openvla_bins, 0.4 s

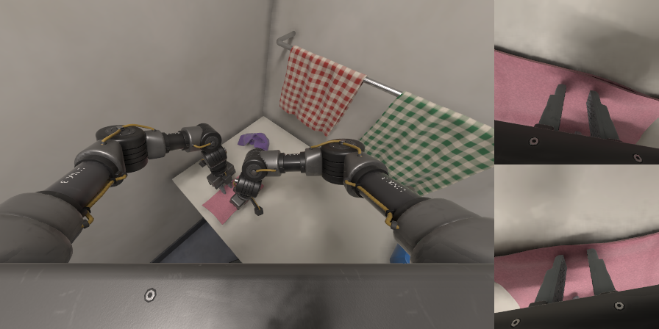R -24 155 777, -14 43 89, -67 62 -41, 29. L -90 106 809, 14 67 73, 67 -61 43, 29. Base. Head 0 56. Camera 758, 0 -56 -83

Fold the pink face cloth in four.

128 131 132 128 129 128 66 128 131 132 129 128 128 67 128 128 128 128 128
